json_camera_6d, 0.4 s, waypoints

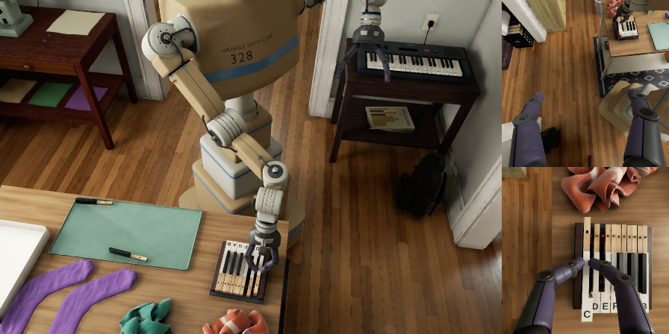R 28 300 1181, -10 89 45, -98 -16 11, 3, tips 0 -9 145, 0 11 146. L 346 -282 1237, -7 97 24, -98 -11 15, 126, tips 0 75 146, 0 -74 147. Base. Camera 1149, 0 -65 -76
{"right": {"position": [0.028, 0.300, 1.181], "rotation": [-0.167, 0.428, -0.888, -0.981, -0.162, 0.107], "gripper": 0.003, "thumb": [0.000, -0.009, 0.145], "index": [0.000, 0.011, 0.146]}, "left": {"position": [0.346, -0.282, 1.237], "rotation": [-0.175, 0.226, -0.958, -0.982, -0.113, 0.152], "gripper": 0.126, "thumb": [0.000, 0.075, 0.146], "index": [0.000, -0.074, 0.147]}, "base": [0.000, 0.000, 0.000]}

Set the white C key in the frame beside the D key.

{"right": {"position": [0.030, 0.302, 1.185], "rotation": [-0.178, 0.450, -0.875, -0.980, -0.165, 0.115], "gripper": 0.000, "thumb": [0.000, 0.015, 0.131], "index": [0.000, -0.025, 0.123]}, "left": {"position": [0.346, -0.282, 1.237], "rotation": [-0.174, 0.228, -0.958, -0.982, -0.111, 0.152], "gripper": 0.126, "thumb": [0.000, 0.075, 0.146], "index": [0.000, -0.074, 0.147]}, "base": [0.000, -0.001, 0.000]}
